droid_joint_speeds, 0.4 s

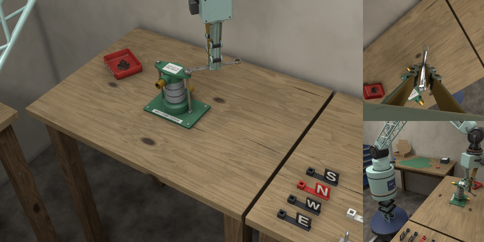R joints 7 44 81 2 54 -144, 923 -99 183, 2 2 -100, -69 -72 -3, 12. Torso joints 145. Camera -52 -754 997, 58 48 -66, 58 -81 -8

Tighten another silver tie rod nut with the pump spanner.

[0.04, -0.05, 0.11, 0.00, -0.06, 0.60, 1.00, 0.000]
